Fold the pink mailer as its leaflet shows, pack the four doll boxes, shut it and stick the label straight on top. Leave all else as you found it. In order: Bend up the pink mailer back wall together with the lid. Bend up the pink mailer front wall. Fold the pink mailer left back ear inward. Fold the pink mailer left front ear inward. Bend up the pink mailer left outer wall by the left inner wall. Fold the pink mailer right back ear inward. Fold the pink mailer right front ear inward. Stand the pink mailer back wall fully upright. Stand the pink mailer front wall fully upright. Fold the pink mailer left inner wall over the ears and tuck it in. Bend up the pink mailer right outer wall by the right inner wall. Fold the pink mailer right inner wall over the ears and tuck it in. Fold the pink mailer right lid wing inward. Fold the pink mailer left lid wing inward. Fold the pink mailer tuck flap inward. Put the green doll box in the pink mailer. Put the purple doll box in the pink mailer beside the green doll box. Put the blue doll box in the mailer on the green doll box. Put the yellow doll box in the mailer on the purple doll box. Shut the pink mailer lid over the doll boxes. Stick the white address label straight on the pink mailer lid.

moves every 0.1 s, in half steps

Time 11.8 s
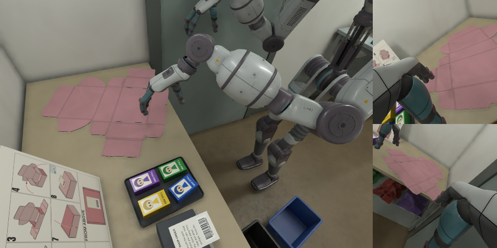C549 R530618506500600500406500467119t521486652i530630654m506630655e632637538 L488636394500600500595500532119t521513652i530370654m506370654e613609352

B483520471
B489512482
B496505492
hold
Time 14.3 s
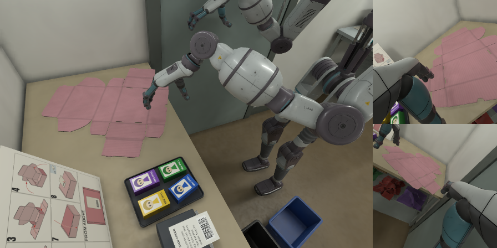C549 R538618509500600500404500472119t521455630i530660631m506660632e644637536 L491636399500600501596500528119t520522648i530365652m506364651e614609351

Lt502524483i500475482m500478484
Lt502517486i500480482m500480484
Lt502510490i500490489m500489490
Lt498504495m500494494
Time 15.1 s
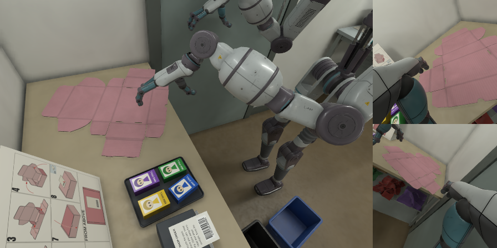C549 R538619509500600500404500472119t521455630i530660631m506660632e645637536 L490636399500600501596500528119t521545630i530340631m506339632e614609351

R503520501501500497500e509502529 L500498500e491516495
R501524502e506506530 Le489522494
R500526500e506510530 L497494499e484528493
R500530500e506516530 Le482534492
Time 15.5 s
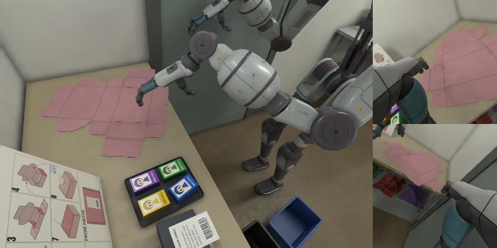C549 R538625510502600501404502472119t521455630i530660631m506660632e647638543 L491636399500600501596499528119t521545630i530340631m506339632e612614350

R500532500e503520529 Le477538492
R500534500e503522529 Le475540493
R500538500e501524530 Le474542493
R498538501e499526530 Le472542496
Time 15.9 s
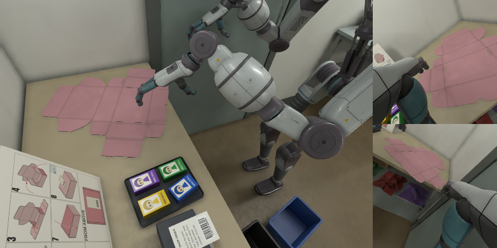C549 R539634510502600501404502472119t521455630i530660631m506660632e648643549 L490636399500600501596500528119t521545630i530340631m506339632e607623348

R498538501e499528530 Le473544498
R499538498e499528529 L498496501e471542499
R499540498e501528528 Le471540499
R498538501e501526528 L501500502e474538500
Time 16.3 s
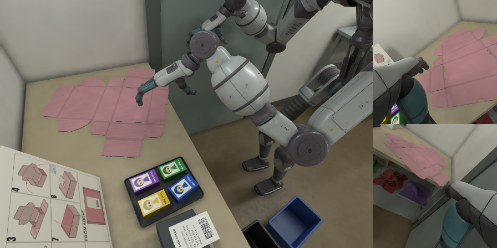C549 R538642510501600500404501472119t521455630i530660631m506660632e648649556 L490636399500600501596500527119t521545630i530340631m506339632e601633348

R498534501e499524529 Le474536500
R499532498e498522527 Le475534502
R497528499e499518524 L498500501e477528501
R498524501499500503500e503512523 L498500501e481522501
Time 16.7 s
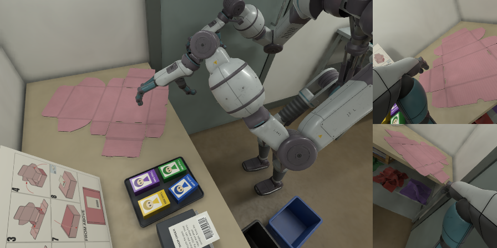C549 R538649510501600500404501472119t521455630i530660631m506660632e647654562 L490636399500600500596500527119t521545630i530340631m506339632e596640348

R500522500e505508522 L500504500e487520501
R500518500e502502521 Le491516499
R500510500e501496519
Re500490517
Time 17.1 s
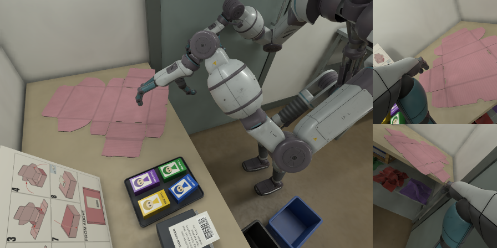C549 R538652510500600500404500472119t521455630i530660631m506660632e647654567 L490636399500600500596500527119t521545630i530340631m506339632e593643348

R500502500
hold
hold
R468498479499498507500t500503501i500497502m500498502 L469516519500492500500e477474492
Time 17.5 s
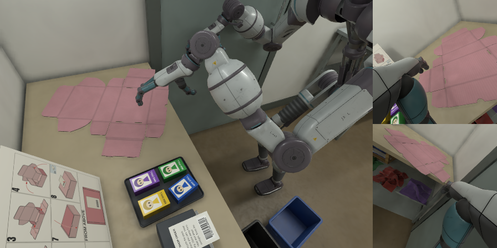C549 R537652509499600500404499472119t521455630i530660631m506660632e647654567 L490636399500600500596500528119t521545630i530340631m506339632e594643348

R434496460495496513500t500506504i500494506m500495505 L438530538500486500500e451444485
R418496452493494516500t500508509i500491509m500492508 L423536544500484500500e441432494
R418498452493494516500t500510509i500489509m500490509 L423538544501484502500e450454525
R424494451494494517500t500511509i500489509m500489509 L428532545501482502500e455474555
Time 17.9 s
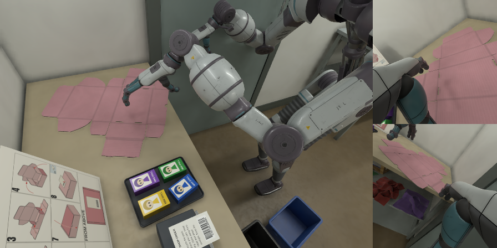C549 R519650498489599495406488468119t521466639i530648641m506650641e634657563 L474644409501600500592499540119t521545630i530340631m506339632e582631349

R427492452494494517500t500510506i500489508m500489508 L430534546501482502500
R424492451494494517500t500507504i500489508m500489508 L426532547499484503500
R420496453494496517500t500504502i500489507m500489507 L426536547499484503500
R420496453492494518500t500503501i500489506m500489506 L426534547500484504500e460470577
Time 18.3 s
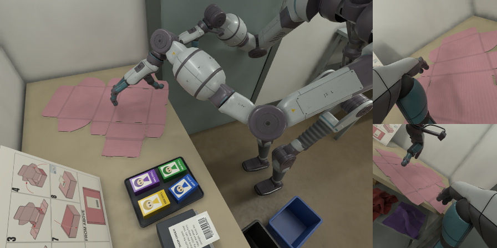C549 R502649488477597491409476465119t521475645i530635651m506636651e621660556 L458651419501600500586499551119t521545630i530340631m506339632e573627365

R424496451492494518500t500503502i500489505m500489504 L432532545500484504500e457452559
R437498450492494518500t500506504i500489503m500489502 L457518528e471462529
R451504449492496518500t500508505i500489501m500490501
R484516446489496526500t500509505i500491500m500490500
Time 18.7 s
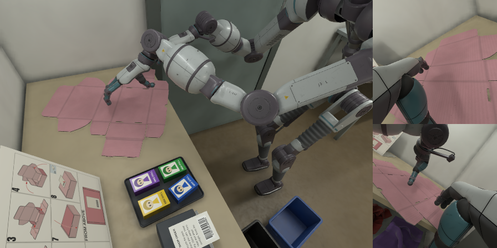C549 R489648476465593485415462463118t521482650i530620655m506622654e614663548 L450654423500600499583501556119t521545630i530340631m506339632e567620373

R518528443485498537500t500510504i500492500m500490500
R549538445482500542500t500511502i500491500m500489500
R564544446482500542500t500511501i500489500m500489500
R572548445483500544500t500511500i500489500m500489500
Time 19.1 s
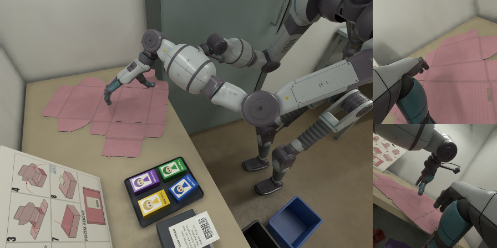C549 R499655464441576474430435469091t521496653i530608655m506608654e639672536 L451654423499600500583501556119t521545630i530340631m506339632e567620373

R567548447484500541500t500510500i500490500m500490500
R543532467489500526500t500510500i500490500m500490500
R517512489t500510500i500489500m500489500
Rt500511500i500489500m500489500
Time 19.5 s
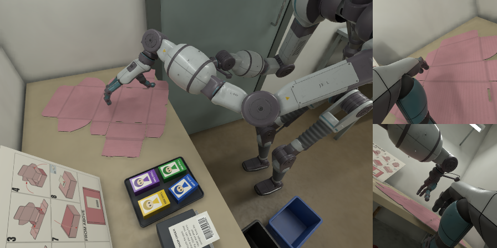C549 R506659458429564470442423474065t521509653i529594655m506594654e658674529 L451654423499600500583501556119t521545630i530340631m506339632e567620373

Rt500511500i500489500m500489500
R500502500t500511500i500489500m500489500
Rt500511500i500494500m500495500 L500500500
Rt500511500i500496500m500496500
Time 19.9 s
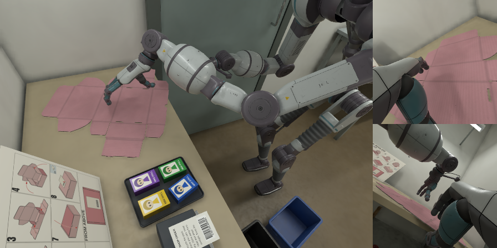C549 R506660458430564469441423474040t521523653i529583655m506583654e658673529 L451654423499600500583501556119t521545630i530340631m506339632e567620373

Rt500511500m500498500
Rt500503500i500498500m500499500
Rt501507498i500494498m500496499
Rt500502500i501500500m500499500
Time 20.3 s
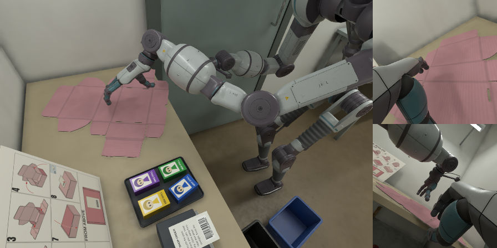C549 R506660458430564469441423474027t522532652i529578654m506580654e658673529 L450654423499600500583501556119t521545630i530340631m506339632e567620373

Rt500504500i500502500 L501520502e498496494
Rt499500501i500502501 L502550504e500498489
Rt500508498i500495498m500498499 L503566503e505508496
Rt500501500i500501500m500501500 L503560503e508516503
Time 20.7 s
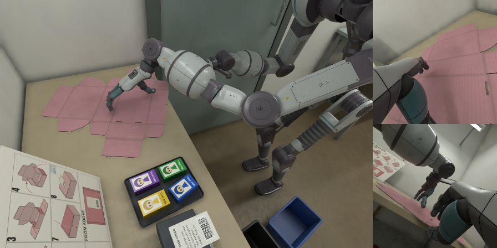C549 R506660458430564469441423474022t522536652i530578654m506580654e658673529 L451665424499600499583501556119t521545630i530340631m506339632e568621372

Ri500502500 L502546504e504508500
Rt500498501i500503501 L502536504e497496493
L500522500e496490491
hold
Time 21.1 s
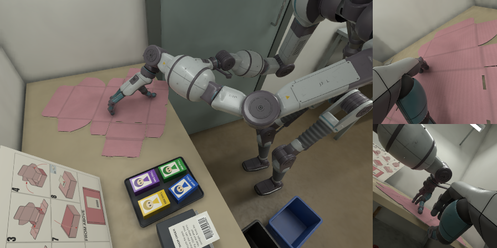C549 R506660458430564469441423474026t521535653i530581654m506581654e658673529 L451670424499600500583501556119t521545629i530340631m506339631e567620371

hold
hold
Lm500501501
Lt501499501
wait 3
L513510501500488500500m500502501
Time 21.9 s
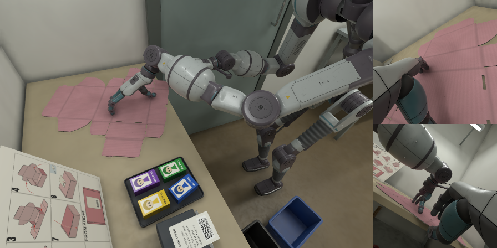C549 R506660458430564469441423474026t521535653i530581654m506581654e658673529 L451670424499600500583501556119t521545629i530340631m506339631e567620371

L526510505500476500500t501498501
L534510510500472500500e501504508
R498500501 L534510510498472501500m500503502e494492502
L533510508498472501500e492488501
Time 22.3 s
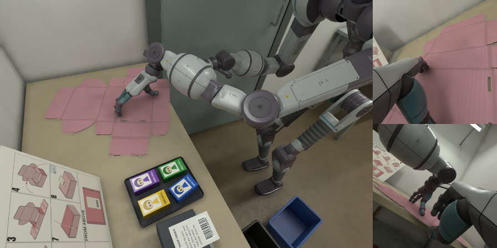C549 R506660458430564469441423474026t521535653i530581654m506581654e658673529 L457670425499600500571501570119t521544630i530340631m506339631e567620372

L532510511497472499500e491486504
L534512510497472499500t502501500m499502502e490486506
L534510510498472501500e490486508
L534510510498472501500e491484510
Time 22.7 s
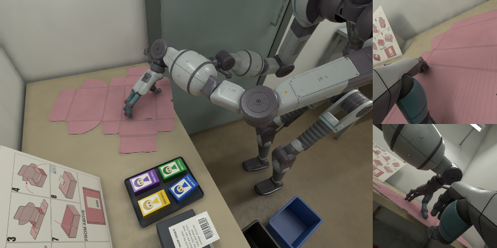C549 R506660458430564469441423474026t521535653i530581654m506581654e658674529 L464670427499600500556501583119t521545630i530340631m507339631e565616372

L532510509499474498500t501500500m498503502e492486512
L520510507499482498500e494492511
hold
Lm497504503
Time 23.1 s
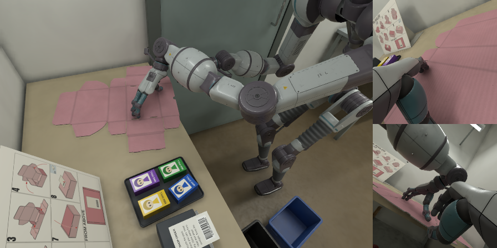C549 R506660458430564469441423474026t521535653i530581654m506581654e658673529 L468670428499600499545501589119t522545629i530340631m507338631e564614373

Lt501499501
L503510501
L505510502500494500500m497504502
L509510505500488500500m498505502e496494510
L510510509500486500500t501498501e492488512
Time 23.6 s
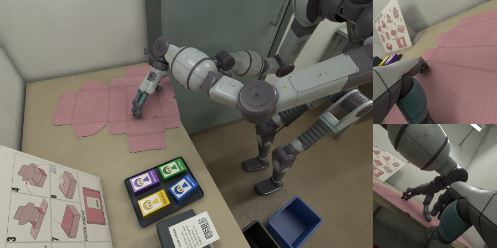C549 R506660458430564469441423474026t521535653i530581654m506581654e658673529 L469670429499600499543501590119t521545629i530340631m505339631e563613374

R498502501 L510510509499484498500e493490516
L509510507499484498500e494494517
L507510508500486500500e495492515
L508510510500486500500e495492515
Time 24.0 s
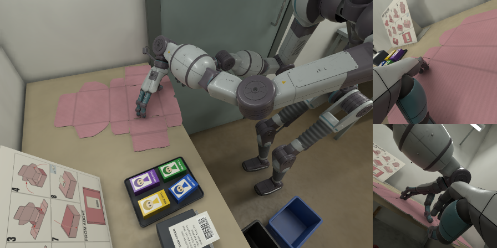C549 R506660458430564469441423474026t521535653i530581654m506581654e658673529 L470670430499600499534501594119t520544630i530340631m505340631e562610376

L510512509500486500500e492494518
L510512509499484498500t503500500e494494517
L509512507499484498500e494492517
L508512510500486500500m498503503e496492517
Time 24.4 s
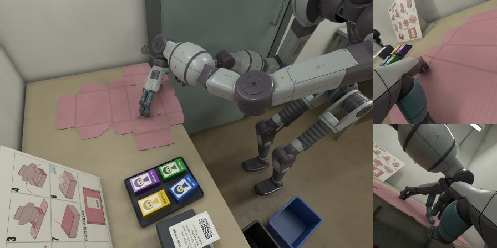C549 R506660458430564469441423474026t521535653i530581654m506581654e658674529 L472670431500600499525501597119t520544630i530340631m506340631e560608378

L508512510500486500500t503501500e496494517
Lt504501500m498503503
hold
hold
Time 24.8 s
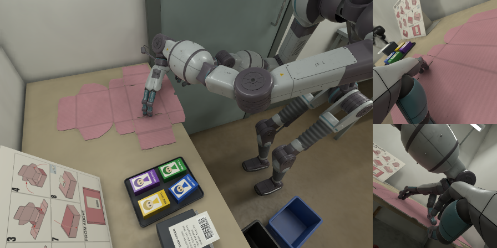C549 R506660458430564469441423474026t521535653i530581654m506581654e658674529 L473670432500600499520501598119t521545630i530340631m506340632e559606379

hold
L504512505500492500500m498503502
L507512508502488499500e497496514
L508510510502486499500t503499501e495490515
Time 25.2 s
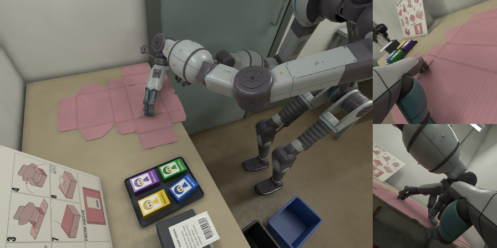C549 R506660458430564469441423474026t521535653i530581654m506581654e658673529 L474670433500600499516501599119t522545630i530340631m506339631e559606380

L507510508500486500500e495492515
L507510508500488500500e495494515
L506510509502488499500m499504502e497494514
Lt502498501e498498512
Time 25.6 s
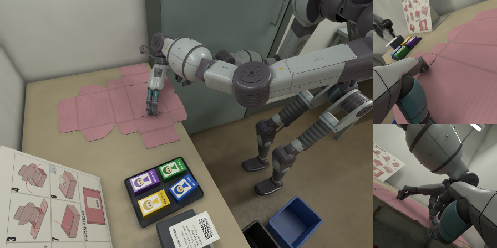C549 R506660458430564469441423474026t521535653i530581654m506581654e658673529 L475670434500600499509501600119t522545630i530340631m506339631e558603382

hold
L502510504
Lt501499501m498505503
R497506497 L501506502m498506503
R485526485500504500500 L498482501e490474496
